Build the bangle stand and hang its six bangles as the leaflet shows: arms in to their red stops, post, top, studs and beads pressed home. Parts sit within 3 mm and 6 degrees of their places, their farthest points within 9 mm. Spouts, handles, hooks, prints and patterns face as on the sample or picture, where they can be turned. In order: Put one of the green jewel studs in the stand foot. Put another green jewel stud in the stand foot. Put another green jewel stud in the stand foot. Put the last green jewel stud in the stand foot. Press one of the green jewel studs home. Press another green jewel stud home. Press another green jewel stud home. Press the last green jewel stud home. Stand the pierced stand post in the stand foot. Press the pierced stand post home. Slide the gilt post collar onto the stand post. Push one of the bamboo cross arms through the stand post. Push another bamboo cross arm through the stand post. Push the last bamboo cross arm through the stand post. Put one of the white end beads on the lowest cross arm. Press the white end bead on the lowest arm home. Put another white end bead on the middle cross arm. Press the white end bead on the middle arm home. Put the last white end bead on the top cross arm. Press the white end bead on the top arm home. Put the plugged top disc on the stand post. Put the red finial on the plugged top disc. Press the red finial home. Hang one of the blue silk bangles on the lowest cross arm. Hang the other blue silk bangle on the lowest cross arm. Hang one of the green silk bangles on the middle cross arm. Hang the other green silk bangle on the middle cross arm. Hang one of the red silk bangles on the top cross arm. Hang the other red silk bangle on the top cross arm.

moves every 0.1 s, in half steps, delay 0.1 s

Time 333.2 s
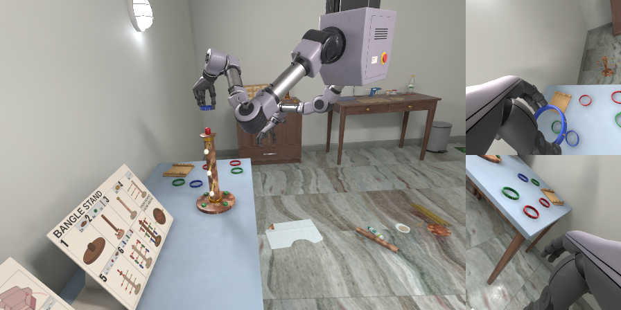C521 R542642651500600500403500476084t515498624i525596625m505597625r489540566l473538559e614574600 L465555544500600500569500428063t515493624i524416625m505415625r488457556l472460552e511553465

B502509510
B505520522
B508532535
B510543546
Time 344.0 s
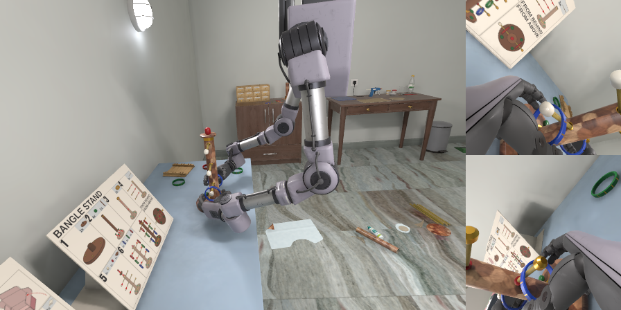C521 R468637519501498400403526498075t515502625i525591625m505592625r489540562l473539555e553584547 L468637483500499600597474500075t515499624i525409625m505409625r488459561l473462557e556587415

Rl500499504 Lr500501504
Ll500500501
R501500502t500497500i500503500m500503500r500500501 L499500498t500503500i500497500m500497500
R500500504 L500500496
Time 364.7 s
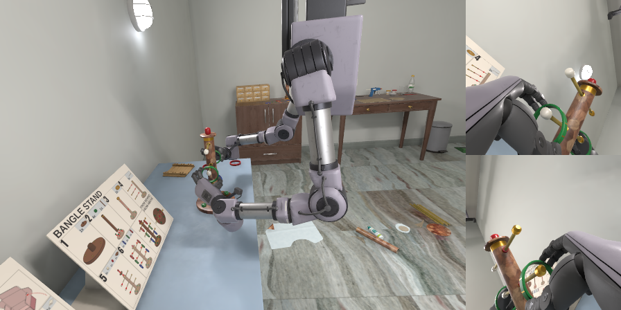C521 R468611525503499400414450498063t515506625i524583626m505584625r488543556l472541551e555592549 L468612478501499600586551500063t516492624i524415625m505414625r488457556l472460551e556597400

R499512468 L500510530
R500510478 L500512522
R500510485t502513500m500494500 L499510513
R499508492 L499506507
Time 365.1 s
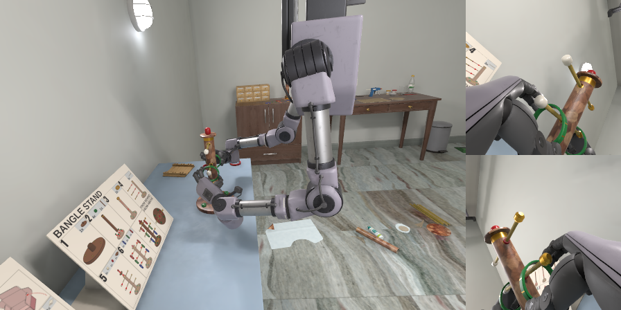C521 R468613519503499400414450498062t515506625i524583626m505584625r488543556l472541551e555593546 L468614483501499600586551500063t516492624i524415625m505414625r488457556l472460551e555598405

L501504502
R501502502
hold
hold
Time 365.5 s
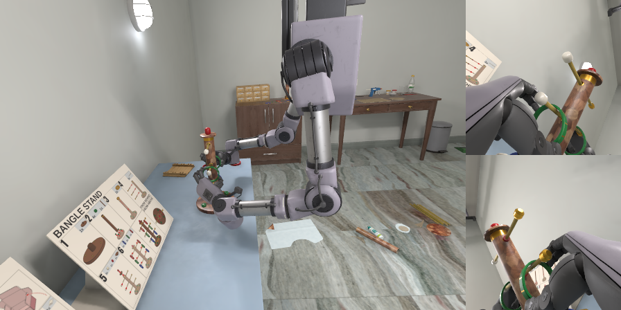C521 R468614519503499400414450498062t516507625i524584626m505584626r488543556l472541551e555593546 L468614483501499600586551499063t516492624i524415625m505414625r488457556l472460551e555598406

hold
Rt500506500i500497500m500497500 Lt500494500i500503500m500503500
Rt499500500i500499500m500499500 Lt500501500i500501500m500501500
Rt500499500i500501500m500501500 Li500499500m500499500
hold
Rt501500500i500502500m500501500 Lt501500500i500498500m500498500
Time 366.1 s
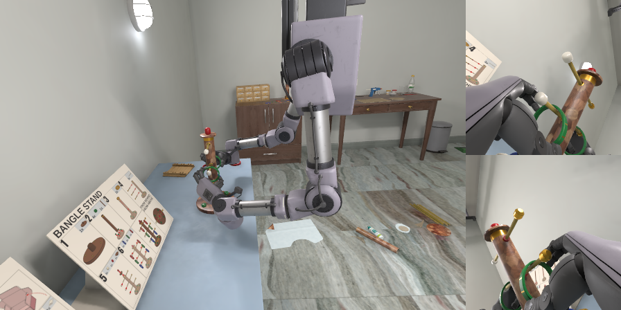C521 R468614519503499400414450498065t515505625i524584626m505585626r488543556l472541551e555593546 L468614483501499600586551499066t515494624i524414625m505413625r488457556l472460551e555598406

Rt500499500m500502500 Lt500501500i500498500
Rt500495500i500504500m500505500 Lt500505500i500495500m500495500
Rt500496500m500504500 Lr500502505l500501504
Ri500505500m500505500r500499504l500498503 Lm500497500r500503506
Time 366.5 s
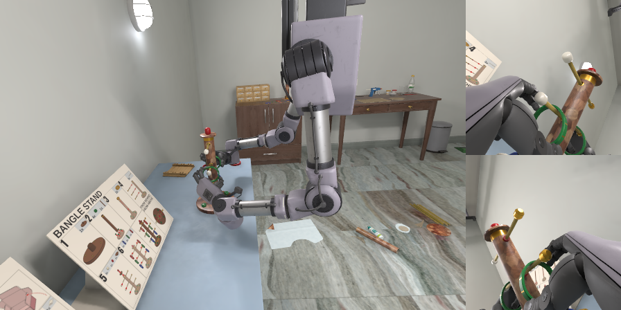C521 R468614519503499400414450498071t515502625i524587626m505589626r488543556l472541551e555593546 L468614483501499600586551499072t515496624i524410625m505410625r488457556l472460551e555598406

Rt500501500r500498506l501498505 Lt500501500r500502508l500501504
Rr500497507l501498506 Ll500501505
Rr500499505l500499505 Lr500500504
Rr500499504 Ll500501503
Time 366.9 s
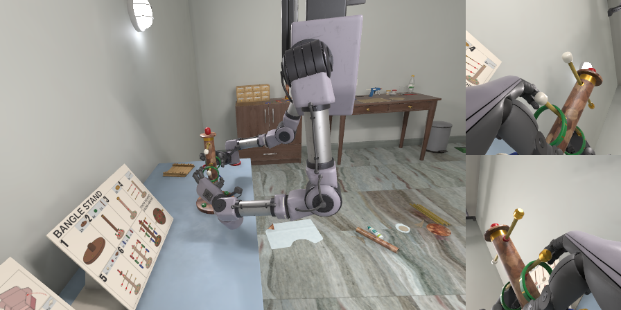C521 R468614519503499400414450498075t515502625i525591626m505592626r489540562l473538557e555593546 L468614483501499600586551499076t515499624i525408625m505408625r489460564l473462557e555598406

Rl500500502
Rt500497500i500503500m500503500r500500502 L499502498t500502500i500497500m500497500l500500501
R499500503 L500502496t500503500
R499500513i500503500 L500500485
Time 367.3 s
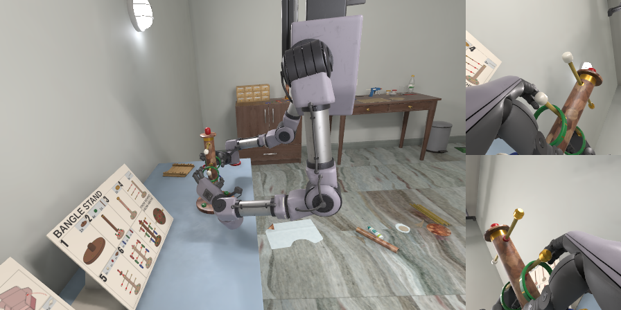C521 R468614519503499400414450498078t515500625i525593626m505594626r489540566l473538559e554593546 L468614483501499600586551499078t515499624i525407625m505407625r489460566l473462559e555598405

R499500529 L500500470
R500500546 L499500452
R500498561 L498498438
R497494560503498501500t500498500i500502500m500501500 L487494438496502500500t500501500i500498500m500498500
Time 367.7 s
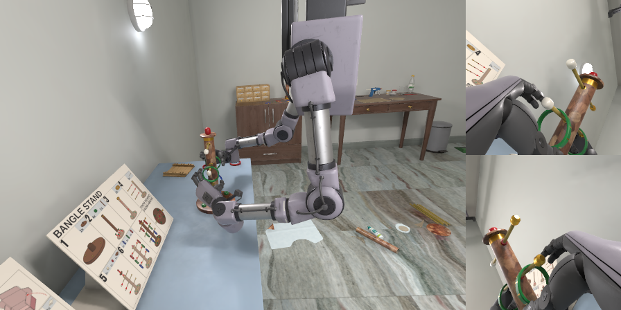C521 R468614527502499400414450498081t515499625i525595626m505595626r489540566l473538559e551590552 L468614475501499600586551499081t515501624i525406625m505405625r489460566l473462559e555597396

R491488550509494505500 L472486449488504503500
R481484527515492509500t500499500 L451476471481506506500
R473480509523488512500 L433464491473508509500
R470484495526486515500 L424458504467508510500
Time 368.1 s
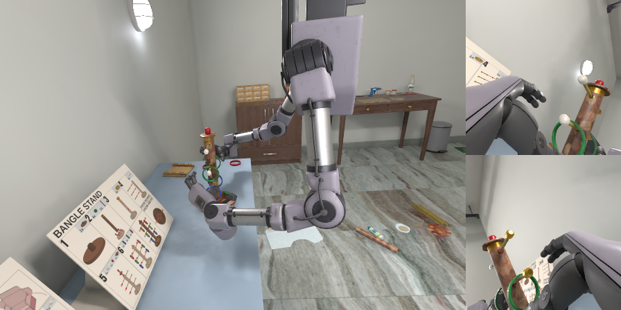C521 R465612535507507400416446491084t515497625i525597626m505596626r489540566l473538559e544585557 L461611466505510599585552490084t515502624i525404625m505404625r489460566l473462559e546595387

R471490493529484516500 L423458509465508510500
R473500492529484516500 L427458511465508510500
R475510491529484516500 L428458515465508510500
R478518490530484515500 L429458517463508511500
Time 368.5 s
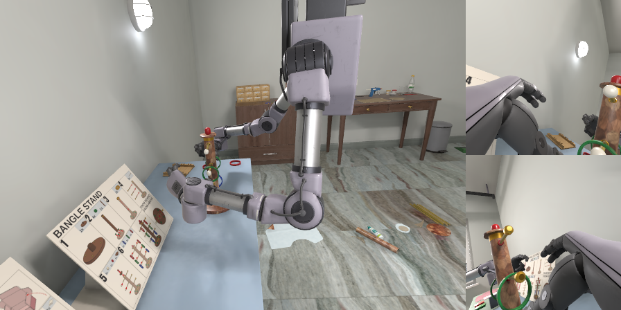C521 R460611534516529405425441470084t515497625i525597626m505596626r489540566l473538559e532579556 L445603468510535593579554471084t515502624i525404625m505403625r489460566l473462559e533595390

R482524488531484517500 L429458517463508511500
R486532488529484518500 L434458519463508511500
R491536484529484516500 L438458522465508510500
R497538482529484516500 L439458526463508511500
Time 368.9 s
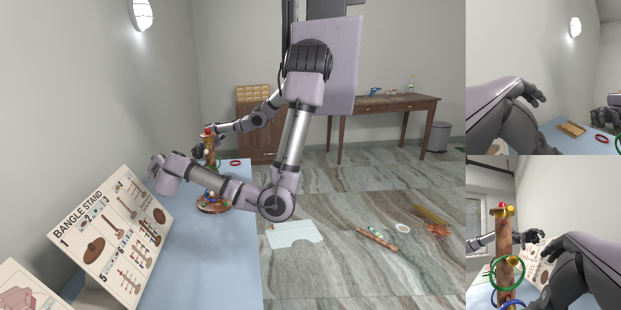C521 R456618532521550416438441449084t515497625i525597626m505596626r489540566l473538559e521572554 L431595471512559580573550452084t515502624i525404625m505403625r489460566l473462559e516594402

R500540480528486514500 L443460529463508511500
R504534483523488512500 L446460532465510510500
R503526486517492508500 L447460533465510510500
R500512494509496505500 L449462533465508510500
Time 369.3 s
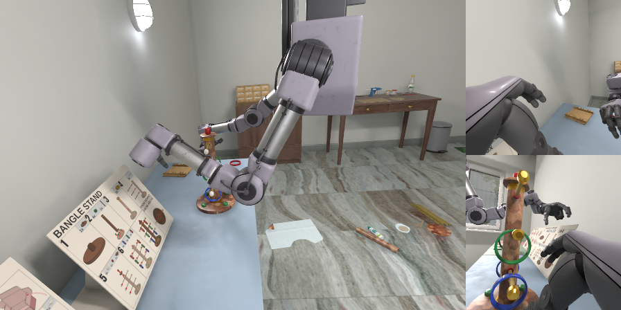C521 R457627528523566429449446433084t515497625i525597626m505596626r489540566l473538559e519573549 L418587477512578561565540436084t515502624i525404625m505403625r489460566l473462559e499587418

L451460538463508511500
R500500500 L454462541463510511500
R500500500 L457462542465510510500
L458460544465510510500
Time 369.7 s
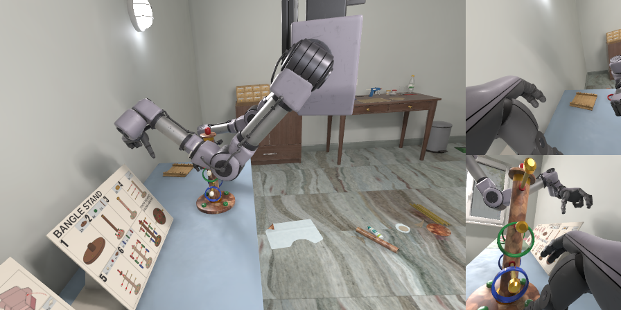C521 R457628528523569431451447431084t515497625i525597626m505596626r489540566l473538559e519573549 L408579484509592538558526423084t515502624i525404625m505403625r489460566l473462559e486573436

L461460547463508511500
L464462548465508510500
L468464548468508511500
L473470540472508510500
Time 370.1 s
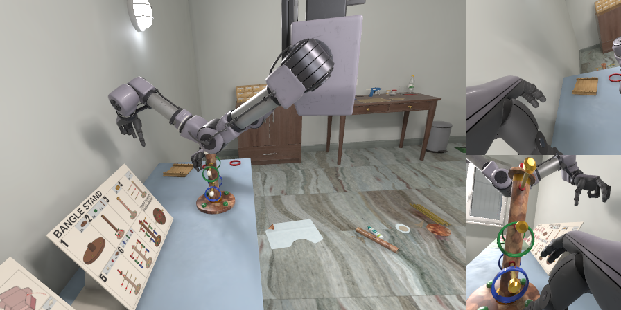C521 R457628528523568431451447431084t515497625i525597626m505596626r489540566l473538559e520573549 L399571493505599513551509415084t515502624i525404625m505403625r489460566l473462559e478556451

L484480529481506506500
L492488517489502505500
L496496506
hold
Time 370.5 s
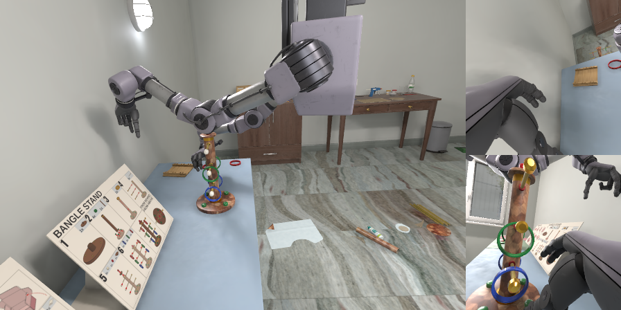C521 R457628528523568431451447431084t515497625i525597626m505596626r489540566l473538559e520573549 L396567498500600500548500412084t515502624i525404625m505403625r489460566l473462559e477548456

L499500498500500500500
L500500500
hold
B501499496
B504494486
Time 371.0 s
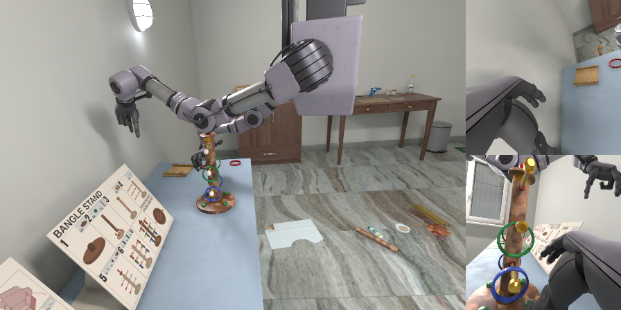C521 R457628528523568431451447431084t515497625i525597626m505596626r489540566l473538559e520573549 L396567498500600500548500412084t515502624i525404625m505403625r489460566l473462559e476548456

B507487472
B510480457
B513474445
B515470437
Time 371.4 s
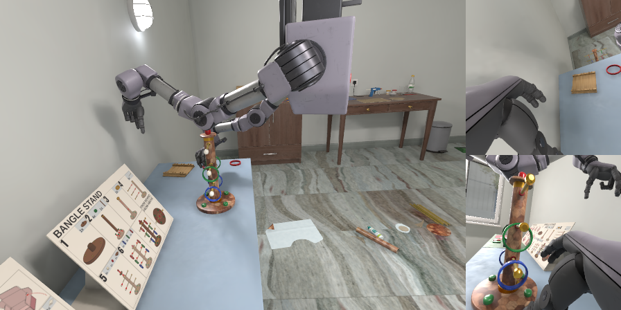C521 R462628545516568429444447436084t515497625i525597626m505596626r489540566l473538559e528573563 L398567521500600500539500408084t515502624i525404625m505403625r489460566l473462559e474548475

B517467430
B517466426
B517466426
B516468430
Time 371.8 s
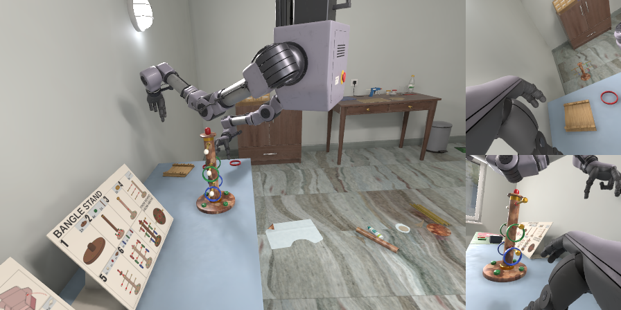C521 R479628582500569427432447449084t515497625i525597626m505596626r489540566l473538559e548573585 L411567572500600500519500402084t515502624i525404625m505403625r489460566l473462559e477548512

B515471438
B513475447
B510481459
B506488473
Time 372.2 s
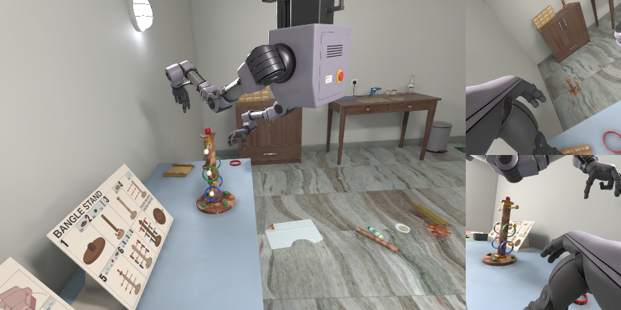C521 R499628610488569428424447462084t515497625i525597626m505596626r489540566l473538559e566573599 L431567611500600500502500400084t515502624i525404625m505403625r489460566l473462559e483548538

hold
hold
hold
hold
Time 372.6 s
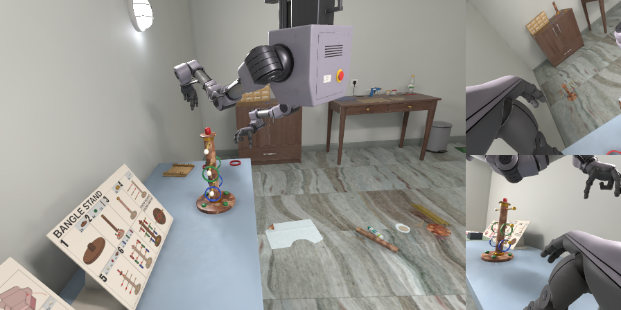C521 R503628613485568428423446465084t515497625i525597626m505596626r489540566l473538559e568573600 L435567617500600500498500400084t515502624i525404625m505403625r489460566l473462559e485548541

R502500504502500499500
hold
R499500498
hold
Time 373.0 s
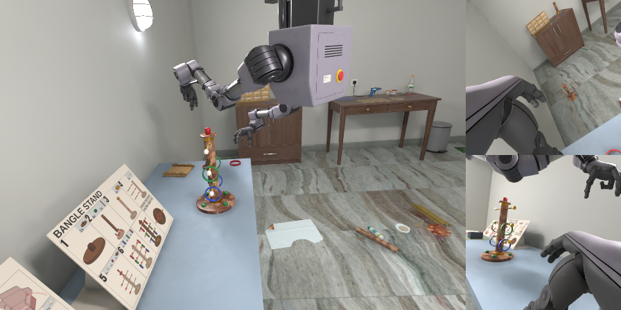C521 R503628613486569429423447464084t515497625i525597626m505596626r489540566l473538559e568573600 L435567617500600500498500400084t515502624i525404625m505403625r489460566l473462559e485548541

hold
R497502499504498500500 L501512497
R493506499511496500500 L504528494
R488510497520490500500 L511552489
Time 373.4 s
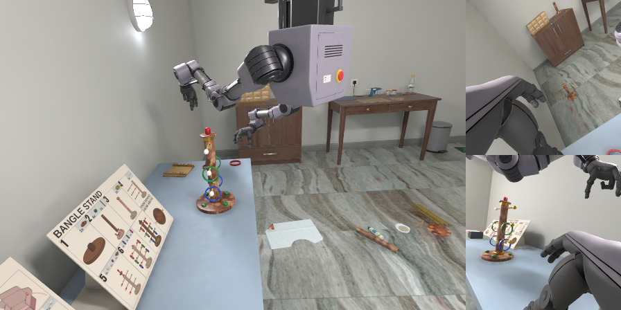C521 R503628613486571430424448462084t515497625i525597626m505596626r489540566l473538559e568573599 L435569617500600500498500400084t515502624i525404625m505403625r489460566l473462559e485550540

R482512494526486500500 L514570487
R479514491532486499500 L517586484
R479518491535486500500 L516590482
R481520491533484501500 L517594480
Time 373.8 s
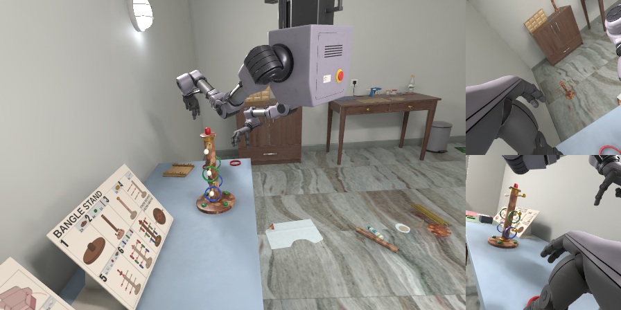C521 R499631613492583445428457445084t515497625i525597626m505596626r489540566l473538559e563575595 L438585614500600500498500400084t515502624i525404625m505403625r489460566l473462559e490561536

R478518494532484499500 L518594481
R477516492534484499500 L518594481
R479516491535484500500 L518594481
R480520489535484500500 L517596480
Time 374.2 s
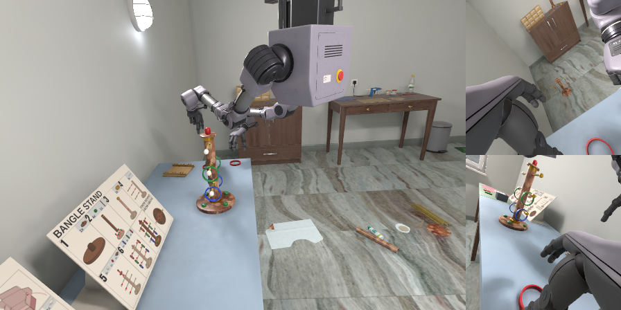C521 R495636612497594467436473428084t515497625i525597626m505596626r489540566l473538559e558576588 L442605610500600500498500400084t515502624i525404625m505403625r489460566l473462559e496570530

R481520491532484499500 L516592480
R479518491532484499500 L516594482
R482516493530486500500 L516592482
R487512495524488501500 L516590482
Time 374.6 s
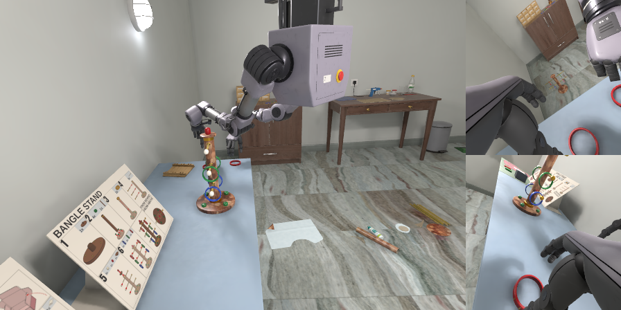C521 R491640611500600490445492417084t515497625i525597626m505596626r489540566l473538559e553577580 L446625606501600500498500400084t515502624i525404625m505403625r489460566l473462559e500577525

R492508497515492500500 L515580483
R496504500 L511558489
L508536492
L503516497
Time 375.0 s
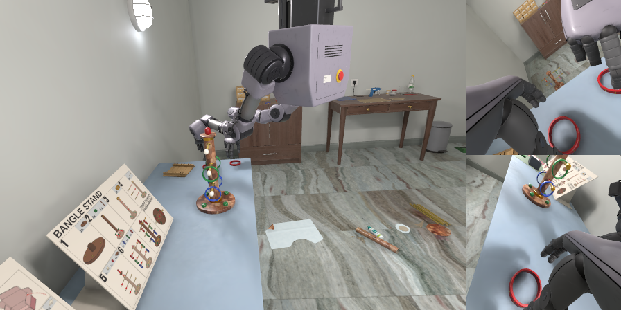C521 R489642610500600500449500414084t515497625i525597626m505596626r489540566l473538559e552577577 L448640603500600500498500400084t515502624i525404625m505403625r489460566l473462559e501579523

hold
hold
hold
R500506500 L500506500
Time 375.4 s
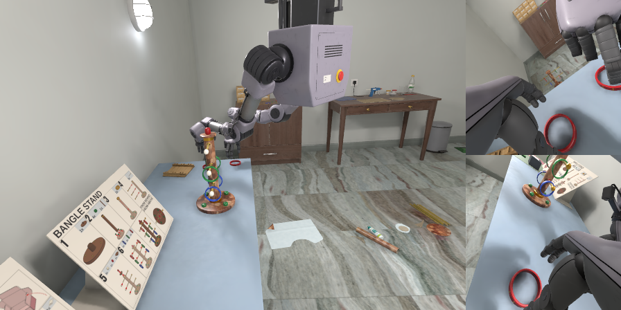C521 R489642610500600500449500414084t515497625i525597626m505596626r489540566l473538559e552577577 L449642603500600500498500400084t515502624i525404625m505403625r489460566l473462559e501579522

R500516500 L500514500
R502528499 L500526500
R503536501502500499500 L500536500
R503536501 L500538500
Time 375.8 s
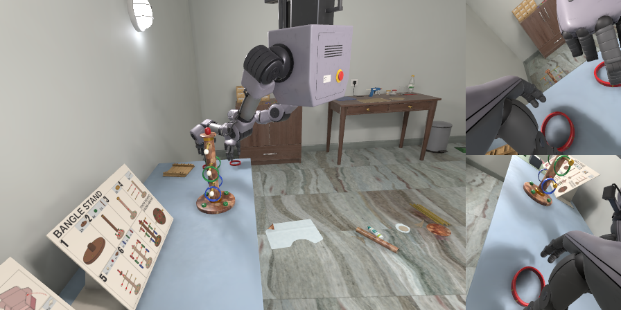C521 R489647610500600500449500414084t515497625i525597626m505596626r489540566l473538559e552576579 L449647603501600500498500400084t515502624i525404625m505403625r489460566l473462559e499578523

R500532500 L498532501
R500526500 L498526501501500502500
R500520500 L500520500t500497500i500502500m500502500
R500514500t500504500i500496500m500496500 L502514499t500493500i500505500m500505500
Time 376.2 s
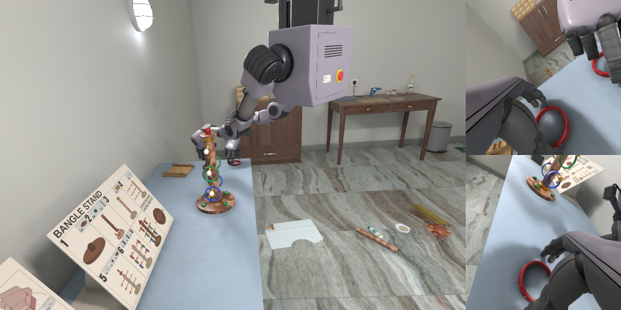C521 R490653611500600500449500414084t515497625i525597626m505596626r489540566l473538559e550573581 L449653603500600500498500400083t515502624i525404625m505404625r489460566l473462559e497577524

R500510500 L500508500m500505500
Lt500494500i500505500m500505500
Rt500503500i500497500m500496500 Lt500494500i499505500m500505500
Rt500503500i500497500m500496500 Lt500494500i499505500m500505500
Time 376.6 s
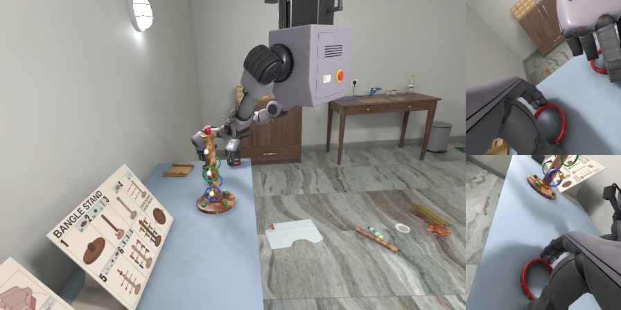C521 R489654611500600501449500414076t515502625i525592626m505592626r489540566l473538559e550572582 L449654603500600500498500400069t515494624i524411625m505410625r489460566l473462559e497576524

Rt500503500i500497500m500496500 Lt500495500i499505500m500505500
Rt500503500i500497500m500495500 Lt500500501i500505500m500501500
Rt500503500i500497500m500495500 Lt500497500i500501500m500501500
Rt500503500i500497500m500495500 Lt500491500i500502500m500503500r500500499l500500499
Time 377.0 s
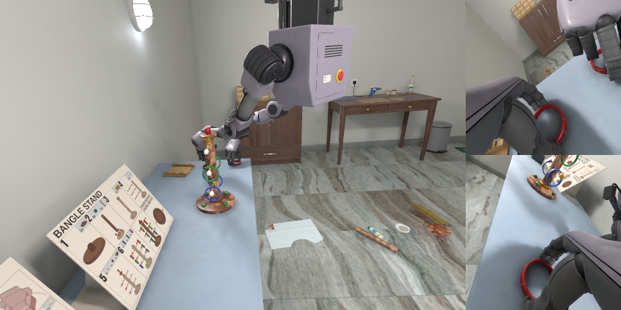C521 R490654611500600501449500414068t515505625i524588626m505586626r489540566l473538559e550572582 L449654603500600500498500400065t515493625i524414625m505413625r489460566l473462559e497576524

Rt500503500i500496500m500495500 Lt501486499i500504500m500505499r500500497l500500497
Rt499498500m500500499 Li500505500
Ri500496500 L500498500t501488499i500507500m500507499r500500497
Ri500496500 L500492500r500500497l500500498
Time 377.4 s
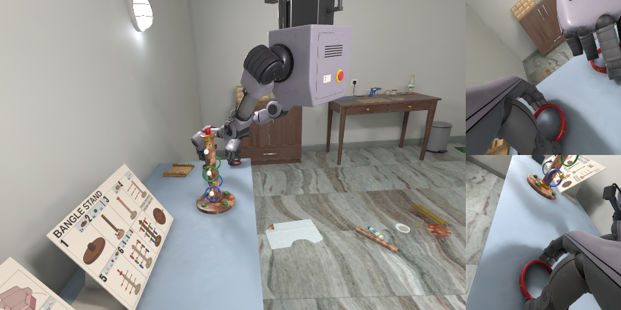C521 R490654611500600501449500414067t515504625i524585626m505586625r489540566l473538559e550572582 L449654603500600500498500400063t515490624i524413625m505413625r489460563l473462557e497577524

Rt500499500i500496500 L497474499l500500498
Rt500501500i500501500m500499500 L495452498r500500497l500500498
R498496501t501506500i500499500m500497500r500500499l500500499 L490428496r500499497l500499498
R498492501t501511500i500497499m500495499r500500497l500500497 L484408494
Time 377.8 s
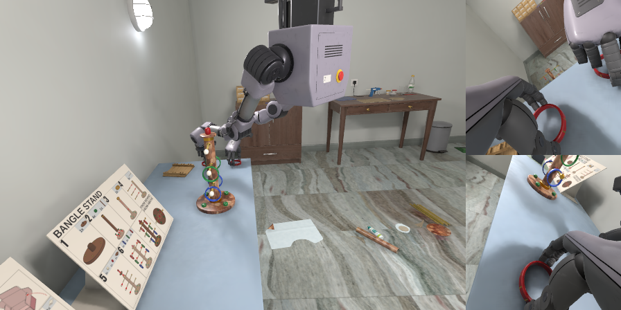C521 R489654611500600501449500414066t515504625i524584626m505585625r489540566l473538559e550572582 L447645602500600500498500400063t515491624i524414625m505413625r489460559l473462554e500579522

R501478502496502500500t501511500i500495499m500495499 L480396493r500499498l500499498
R502462506489506500500t500511500i499493500m500493500r500500497 L479396491
R505448511480510500500t500512500m500493500r500500497l500500498 L479396491t501488499r500499498l500499498
R504438516473512498500l500500498 L477396492
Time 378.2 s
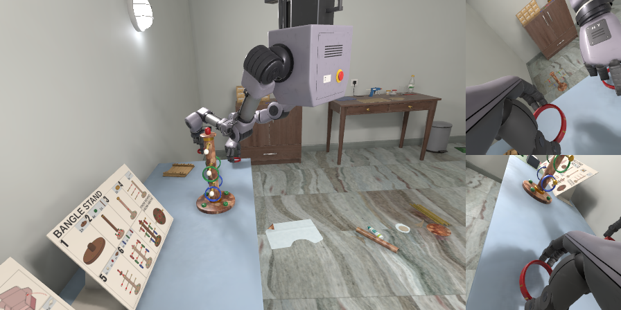C521 R490647611500600493445494417063t515505625i524583626m505583625r489540562l473538556e552574583 L443622600499600500499500400063t515491624i524414625m505413625r488458557l472461552e499579522

R504432520468516501500r500500497l500500498 L475394493
R506436519466516501500r500501497l500501498 L475394491
R508440518465516500500 L476396489
R506442519463518500500r500501497l500501498 L476394489
